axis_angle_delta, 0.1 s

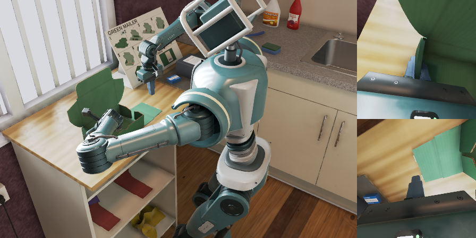R 421 -182 976, -1 -3 -100, 37 93 -3, 0. L 520 159 926, 66 -14 -74, -21 -98 0, 9. Base. Camera -248 1047 1832, 33 -74 -59, -92 -40 -1

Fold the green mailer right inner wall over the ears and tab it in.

right position: 0.3 -1.2 -3.1; rotation: -0.03 0.05 1.00 8.7; gripper: 0.0
left position: 0.2 0.0 -1.2; rotation: -0.40 -0.87 0.30 0.9; gripper: 0.9
base: 0.0 0.0 0.0
